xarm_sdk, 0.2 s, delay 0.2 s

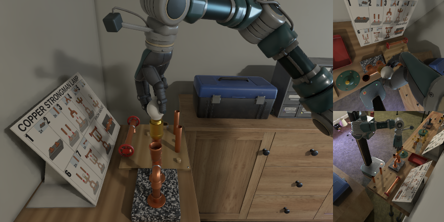R 565 -161 1113, -24 35 -91, 45 -79 -42, 36, tips 15 21 125, 22 71 125, 4 72 125, -10 40 66, -21 39 60. Base. Camera 592 259 1327, -11 -88 -46, -99 11 3
arm.set_servo_cartesian([565.4, -161.4, 1113.4, -155.0, 1.6, 30.5])
arm.set_gripper_position(319)
arm.move_thumb(15.1, 20.5, 124.6)
arm.move_index(21.9, 71.5, 125.3)
arm.move_middle(4.0, 71.8, 125.4)
arm.move_ring(-9.8, 39.9, 66.2)
arm.move_little(-21.4, 39.1, 59.9)
base.move(0.0, 0.0, 0.0)

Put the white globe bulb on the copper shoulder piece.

arm.set_servo_cartesian([562.4, -162.8, 1112.7, -154.6, 2.3, -22.7])
arm.set_gripper_position(188)
arm.move_thumb(16.9, 30.6, 123.0)
arm.move_index(21.3, 62.8, 123.5)
arm.move_middle(4.0, 71.3, 125.2)
arm.move_ring(-9.9, 39.9, 65.4)
arm.move_little(-21.2, 39.1, 59.9)
base.move(0.0, 0.1, 0.0)
